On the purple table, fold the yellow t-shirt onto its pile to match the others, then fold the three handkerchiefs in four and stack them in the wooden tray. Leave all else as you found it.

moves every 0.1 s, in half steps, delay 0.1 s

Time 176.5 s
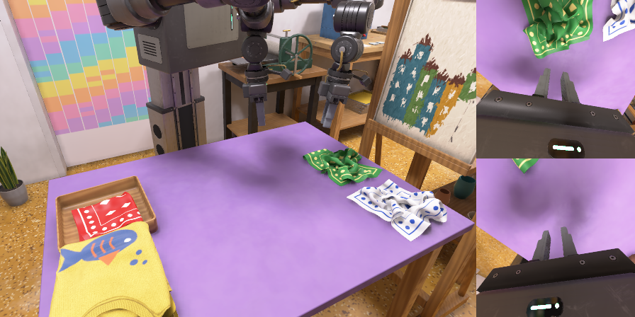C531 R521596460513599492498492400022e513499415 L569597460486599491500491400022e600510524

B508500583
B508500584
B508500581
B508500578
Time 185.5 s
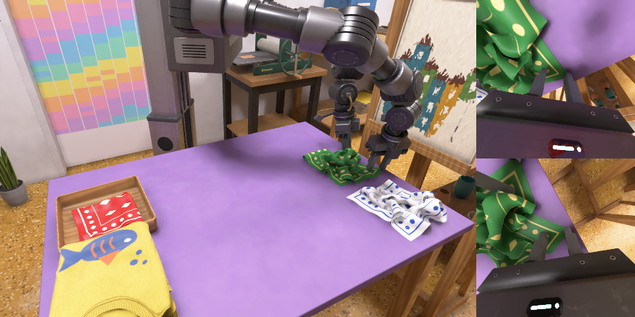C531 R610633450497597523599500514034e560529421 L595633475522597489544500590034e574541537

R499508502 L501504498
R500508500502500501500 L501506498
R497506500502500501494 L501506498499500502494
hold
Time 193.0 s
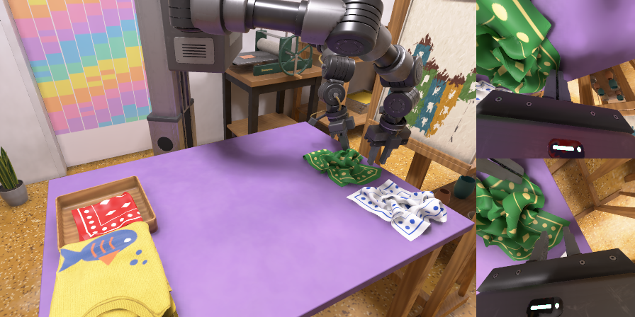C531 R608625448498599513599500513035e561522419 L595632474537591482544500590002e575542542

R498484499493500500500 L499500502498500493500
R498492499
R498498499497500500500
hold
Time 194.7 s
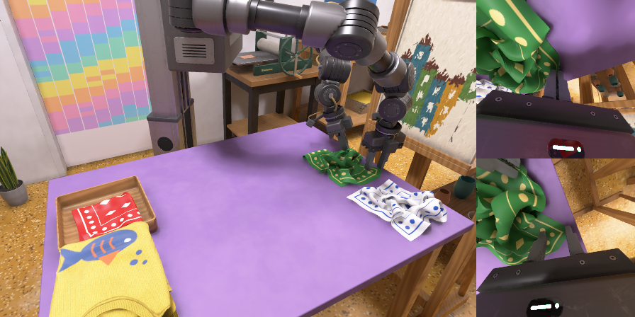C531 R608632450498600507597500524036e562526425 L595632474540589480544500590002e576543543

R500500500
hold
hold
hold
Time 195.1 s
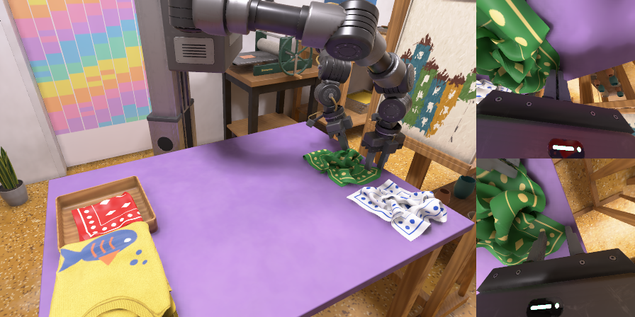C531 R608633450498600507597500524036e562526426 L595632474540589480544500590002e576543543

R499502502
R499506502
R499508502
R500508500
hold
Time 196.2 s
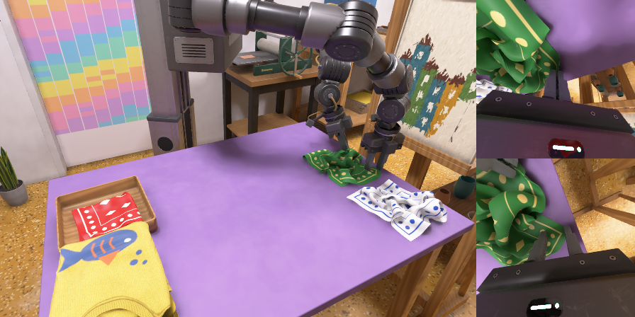C531 R608633450499600507597499524031e562527426 L594632474541589480544500590002e576543543

R498506499502500501497
hold
R497506498499500502497
R496508499499500502500
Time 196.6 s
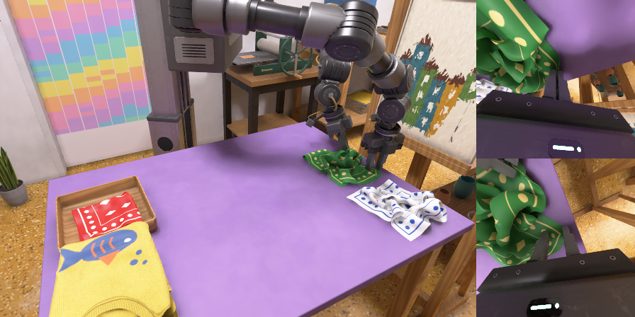C531 R608633450499600507597499524028e562527426 L595632474541589480544500590002e576543543

R496508499500500500496
hold
R497506498500500503496
R496506499500500503500
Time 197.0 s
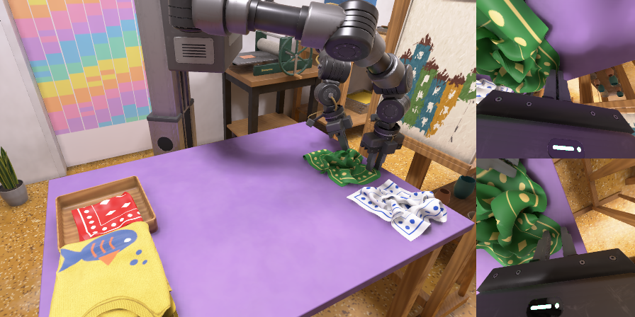C531 R608633450499600507597499524021e562527425 L595632474541589480544500590002e576543543

R496508499500500500497
R496508499500500500500
R496508499500500503494
R497508498500500503500
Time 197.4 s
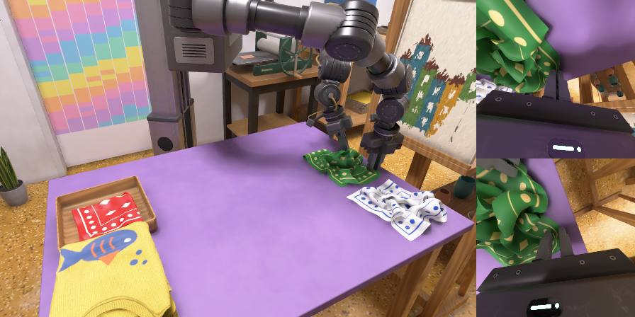C531 R608633450499600507597499524015e562527425 L595632474541589480544500590002e576543543

R498508499500500500497
hold
hold
hold
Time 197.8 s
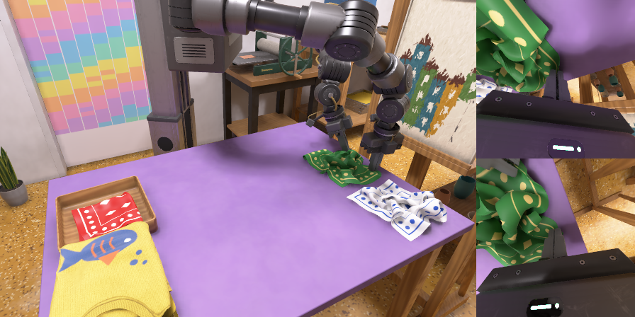C531 R608633450499600507597499524000e562527425 L594632474541589480544500590002e576543543

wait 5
R497506500
hold
R498508499
hold
hold
hold
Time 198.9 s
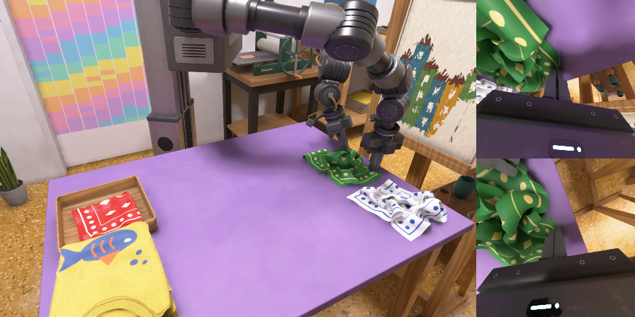C531 R608633450499600507597499524000e562527425 L595632474541589480544500590002e576543543

L501502498
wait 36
R500494500499504502500
R497488500499510502500
R499480502499516502500 L500500500
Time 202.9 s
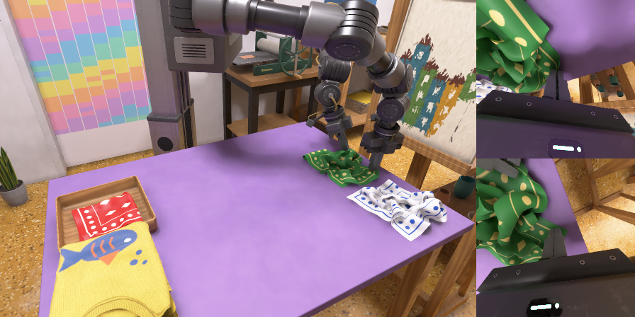C531 R608633450499600506598500522000e562526425 L595632474540589480544500590002e576543543

R497478500496520502510
R500474500496526502500
R500476500497532500516
R501478498497534500500
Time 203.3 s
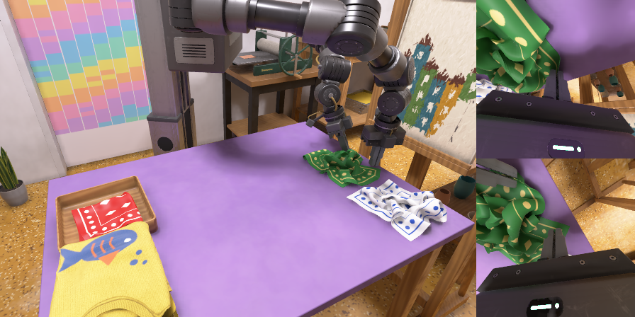C531 R608628450499600505600501506009e562524424 L594632474541589480544500590002e576543543

R501482498497534500508
R502484501497534500500
R502486501496534502507
R502488501496532502500
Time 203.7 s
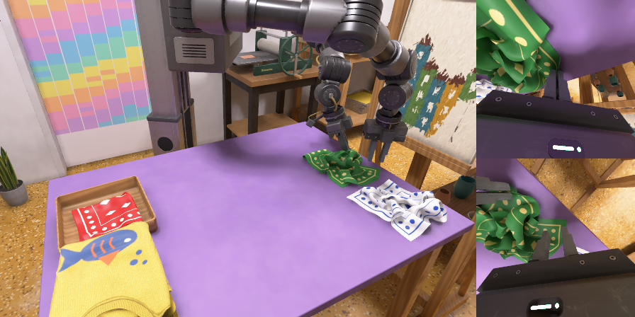C531 R608624450499600503598501481030e562522423 L595632474540589480544500590002e576543543

R502492501497532500505
R503494500497530500500
R503498500497524500500
R502498501497518500500
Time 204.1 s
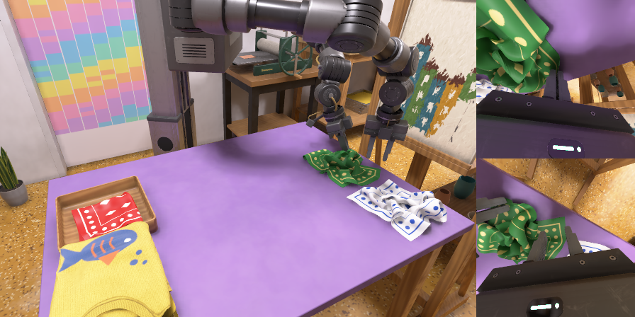C531 R609622450499600501592501460036e562522423 L595632474540589480544500590002e576543543

R500500500500512500500
R500500500500506500500
R500500500500502500503
hold
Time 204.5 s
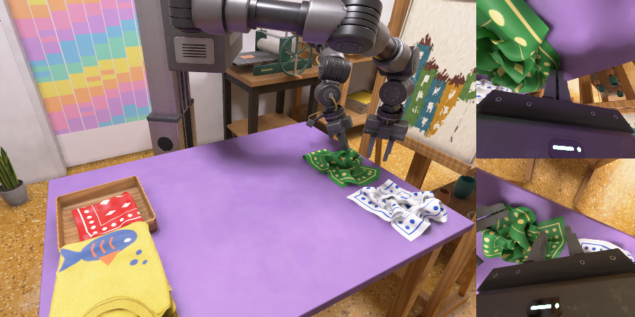C531 R609623450499600500588501453036e562523424 L595632474540589480544500590002e576543543

hold
hold
hold
R500504500
R499510502
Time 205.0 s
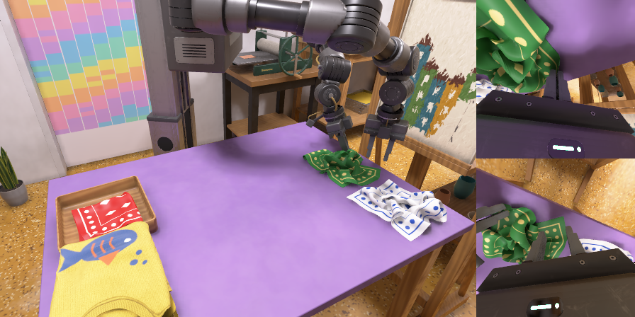C531 R609623450499600500588501453039e562523424 L595632474540589480544500590002e576543543

R499516502
R499520502498498499500
R498526503
R496530505500496500500
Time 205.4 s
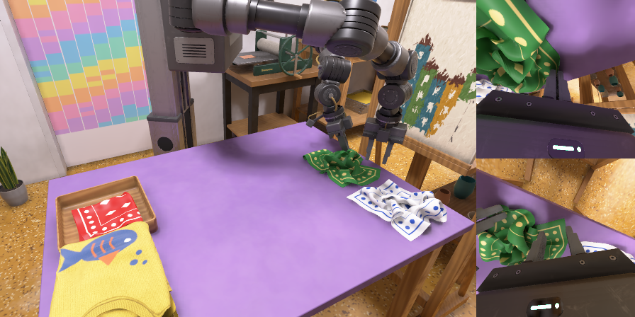C531 R609626450499600500589500454039e562525425 L595632474540589480544500590002e576543543

R499528504
R499524504501498498500
R499518504
R499512502
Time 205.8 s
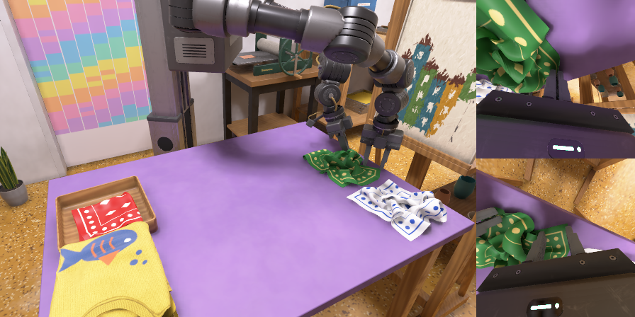C531 R608632451500600500589500455039e562529427 L595632474540589480544500590002e576543543

R499506502498498499500
hold
R500500500500500500500
hold
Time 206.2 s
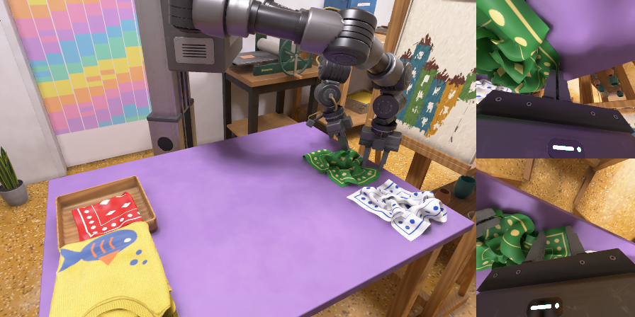C531 R608633451500600500590500456039e562530427 L595632474540589480544500590002e576543543

hold
hold
R500502500
R500504500
R499506502
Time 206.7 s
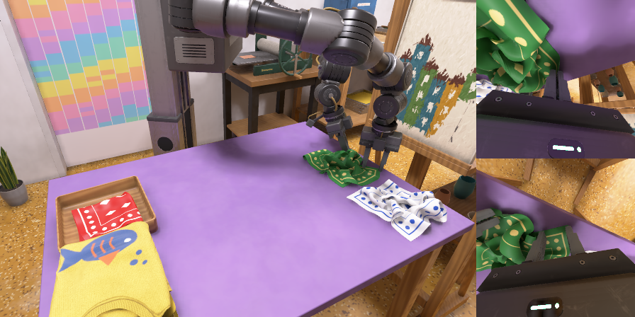C531 R608633451500600500590500456039e562530427 L595632474540589480544500590002e576543543

R500506500
R500508500500500500497
hold
hold
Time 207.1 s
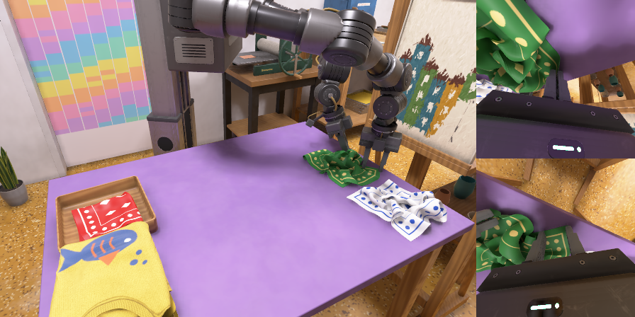C531 R608633451500600500590500456039e562531428 L594632474541589480544500590002e576543543

R500506500500500500492
R497506500
R497508500500500500496
R497506500
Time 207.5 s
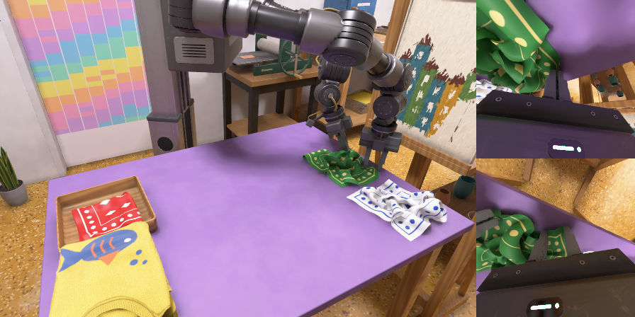C531 R608633451500600500590500456027e562531427 L594632474541589480544500590002e576543543

R497506500500500500495
hold
R497508500500500500495
hold
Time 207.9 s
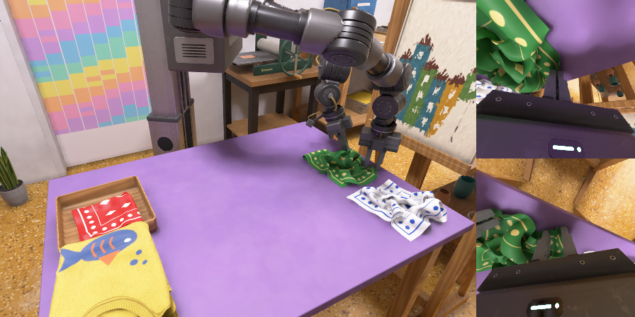C531 R608633451500600500590500456018e562531427 L594632474541589480544500590002e576543543

R497506500500500500496
R496506502
R497506500500500500494
hold
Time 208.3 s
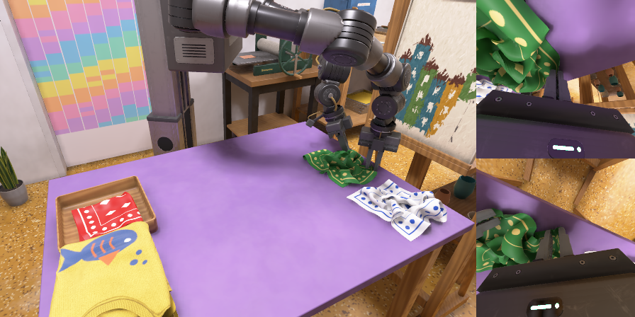C531 R607633452500600500590500456007e562531427 L594632474541589480544500590002e576543543

R500508500500500500497
hold
R498506499
hold
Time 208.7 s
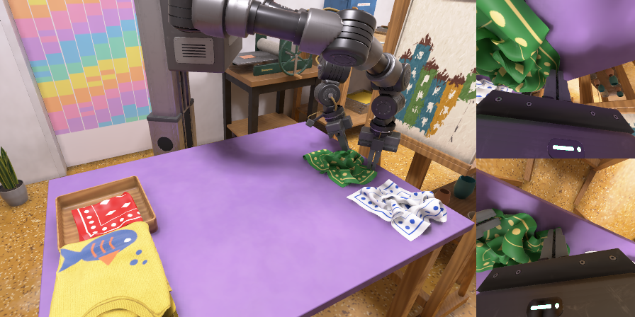C531 R607633452500600500590500456003e562531427 L594632474541589480544500590002e576543543

R500506500500500500497
hold
hold
R497496500499502502500 L499492502500502500500
R496484499499504502500 L496480502500504500500
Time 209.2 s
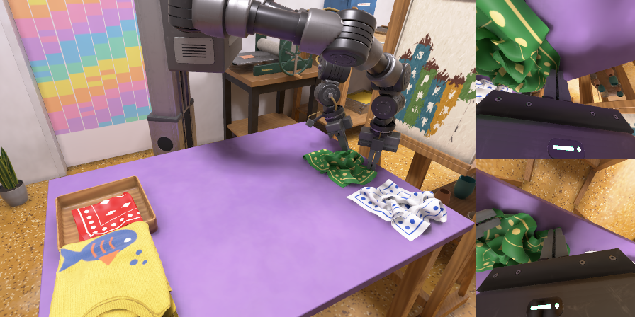C531 R607633452500600500590500455002e562531427 L594632474540589480544500590002e576543543

R495468496500508500500 L491468505500504503500
R494454495500510500500 L488458509502506504500
R490440493500512500500 L486446509502508504500
R488430493500516500500 L485438513504510505500e516454512
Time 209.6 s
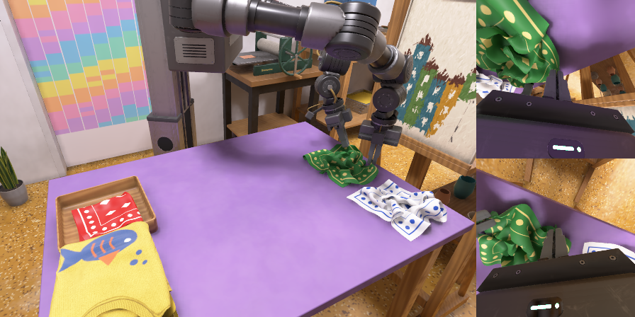C531 R606626451500600500587500450002e562526423 L593624475538590479548500588002e578540545

R487426490500520500500 L485434516504510505500e516446512
R486424489502522501500 L487430517505510506500
R481424488503526500500 L487428520505510506500
R478426486501530498500 L487426523505510506500
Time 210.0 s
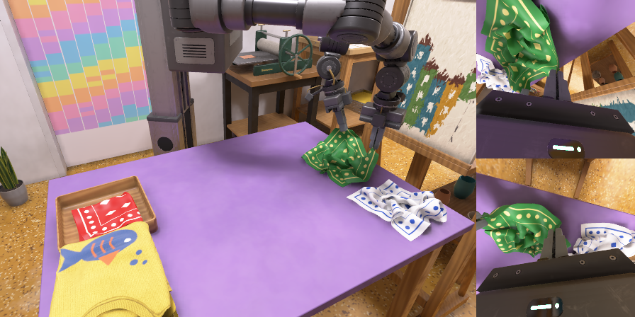C531 R603611449500600500579500438002e560517416 L590610478533592479554500584002e581529549

R478428486501532498500e479452461 L486424525507512508500e510424520
R478426486503532500500e480440467 L486424527507512508500e506410515
R478428486503530500500e478442470 L488426526507510508500e503404515
R481430488501530498500e477442475 L486430525507510508500e499416517
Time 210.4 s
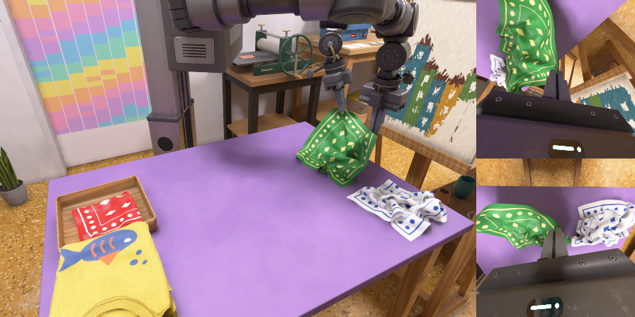C531 R599596446502600502563500422002e556506407 L587595484527594480560500580002e583515553

R486432492501530498500e479442484 L490432520507512508500e498432519
R492434494501532498500e483448489 L492436517505512506500e495436519
R496438499501532498500e485450496 L498440516504510505500e491430518
R498442503501534498500e488448503 L505444516502508504500e490438523
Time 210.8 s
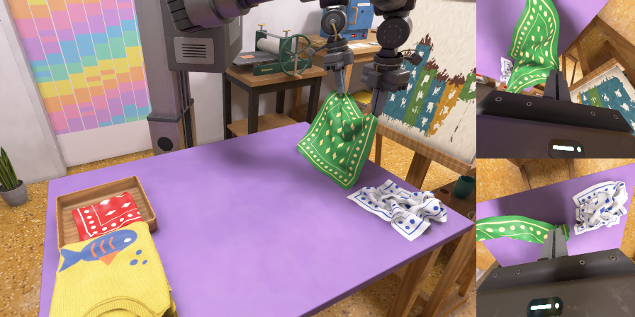C531 R596582444504600502544500410002e551495403 L585581488522596481566500575002e583500556

R498442506501534498500e488452509 L514446518503508502500
R497444508500534497500e488454509 L521448521502508501500
R497446510498534499500e489452514 L529450525502508501500
R496448512500534500500e491456515 L535452527502508501500
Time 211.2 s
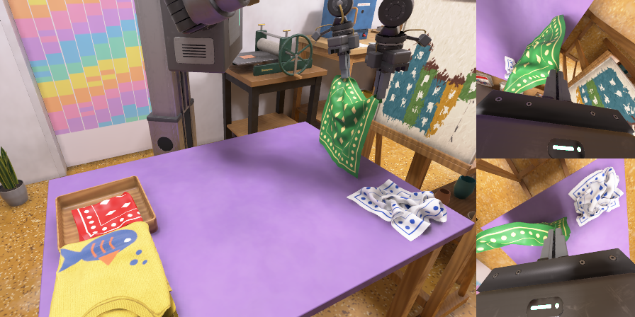C531 R596570445507600501521499402002e548484404 L588570492519596481570500571002e581489562

R496450515501534498500e489458517 L541454529502508501500
R495452516501534498500e488456519 L546458528502508501500e492466534
R495458514500530500500e491464518 L543464526502506501500e488462526
R496466512500524500500 L537470521502504501500e490470520
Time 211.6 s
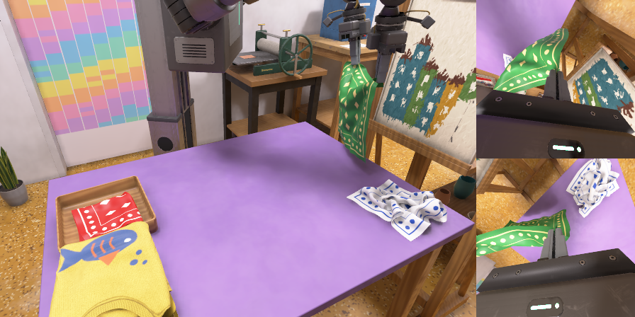C531 R595560448508600500497500400002e546475407 L597561497517597481574500567002e580482569

R497476510500518500500 L529480515500504500500e495484514
R500484507498512499500 L523488510
R500492503498508499500 L512494504500502500500
L503496502
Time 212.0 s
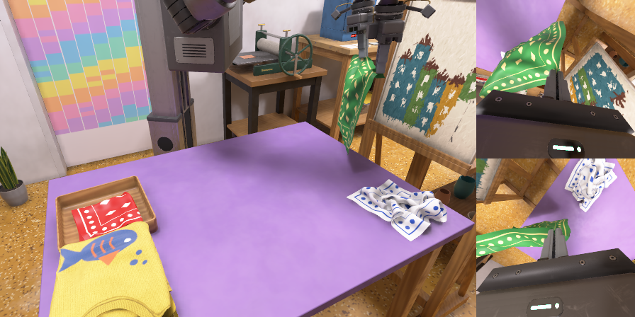C531 R594555450508600498485499401002e545471410 L603557500516597481576500565002e579478572

hold
hold
hold
hold
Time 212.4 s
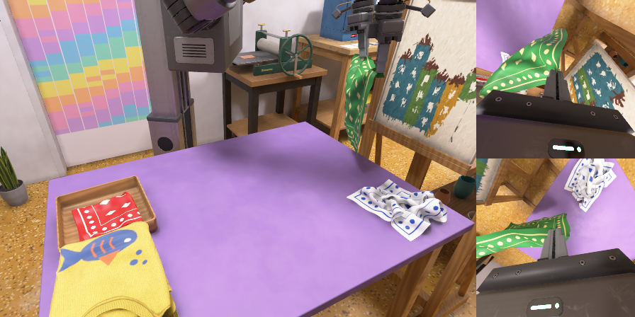C531 R594555450508600498484499401002e545471410 L602557500516597481576500565002e579478572

B500500498
B500500491
B500500480
B500500469
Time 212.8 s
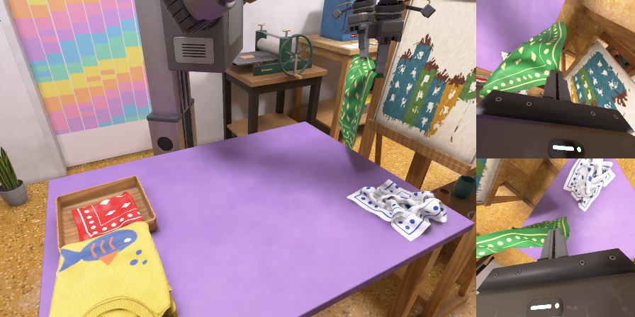C531 R594555448508600498483499402002e544471409 L602557499516597481577500564002e579478571

R496500495 L498500496 B500500460
L498500496 B500500451
L498500496 B500500443
B500500434
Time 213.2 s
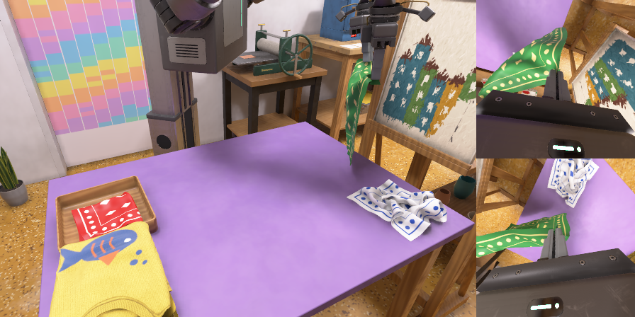C531 R584555432508600497471499404002e532471401 L599557481513597479584500554002e584478558

R498500499 B500500428
B500500424
R497500498 B500500420
L498498499 B500500417
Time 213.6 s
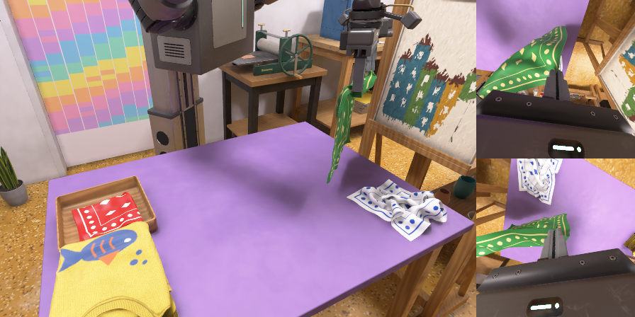C531 R564555409507600495451499413002e507471389 L589557453508597477594500535002e590478533

B500500416
B500500416
B500500419
B500500420
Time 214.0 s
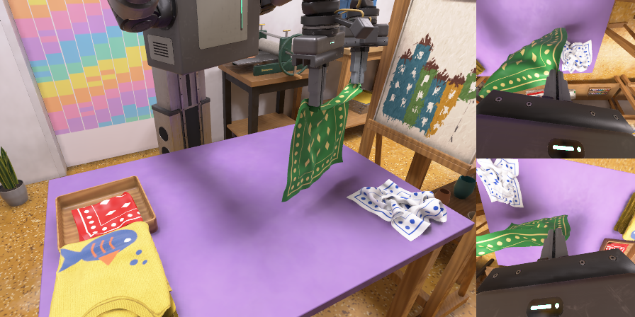C531 R535555388506600494432500427002e475471383 L570557425503597476599500512002e591478502

B500500424
B500500430
B500500437
B500500445
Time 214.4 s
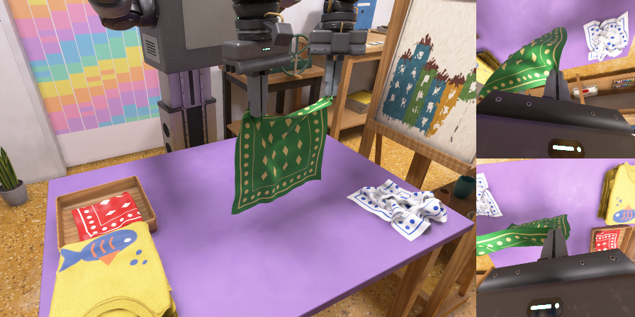C531 R506555376504600493418500443002e446471383 L548557405498597476600500490002e584478474

R503498502 B500500454
L503500502 B500500463
B500500472
L503500502 B500500483
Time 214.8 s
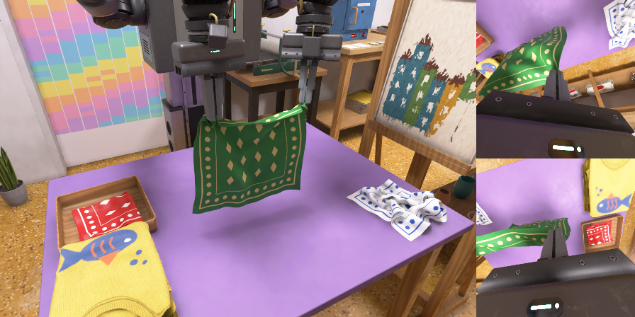C531 R488555372503600492411500454002e428471387 L533557395495597476597500478002e577478458

R504500501 L503500502
hold
L503500502
hold
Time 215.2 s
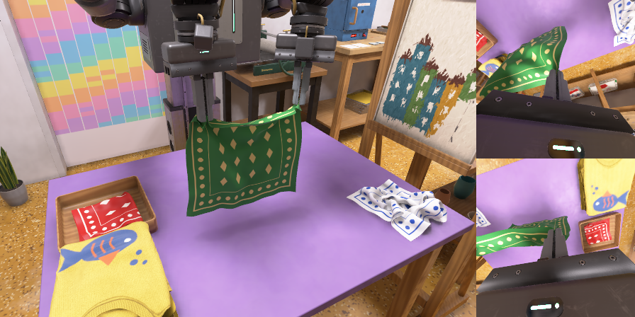C531 R485555371503600492410499456002e424471389 L531557394494597476597500476002e576478455

hold
hold
hold
hold
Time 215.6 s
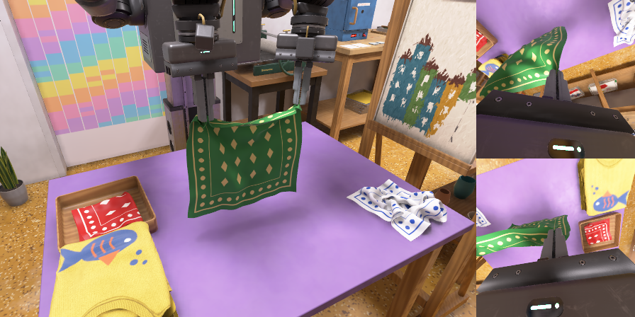C531 R485555371503600492410499456002e424471389 L531557394494597476597500476002e576478455

hold
hold
hold
R507502498 L508502499
R516506495498500499500 L518504496498500499500
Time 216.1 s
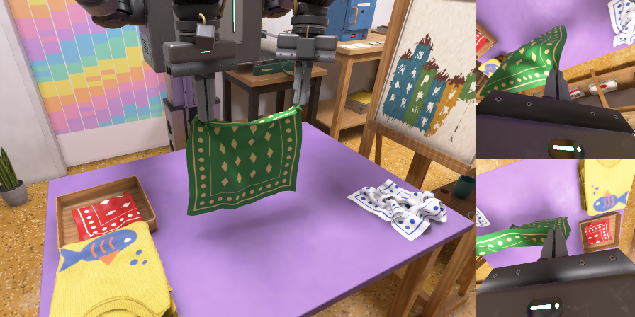C531 R485555371503600492410499456002e425471389 L531557394494597476597500476002e576478455

R530510490 L532506492
R540512488496500499500 L541510489497500498500
R549514485494500498500 L551512486494498498500
R556516483494500495500 L559514485494498498500
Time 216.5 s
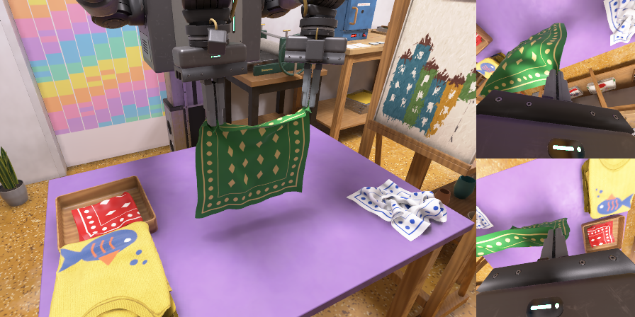C531 R492557369504599490410499456002e432474389 L538558392495597475597499476002e580480457

R557518481494500495500 L562514485495500496500
R557518481 L562514485495500496500
R552516482494500498500 L554512486495500496500
R544512486 L544510488496498499500
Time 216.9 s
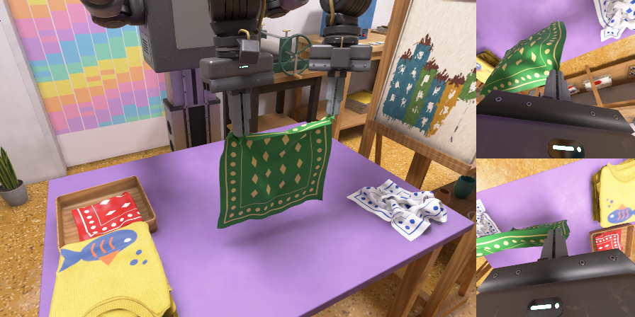C531 R502560366506599487410500455002e440477389 L549561389497596471597496477002e585482459

R533508490495500496500 L534506491497498498500
R522506494 L524504495
R510504497 L512500497
hold
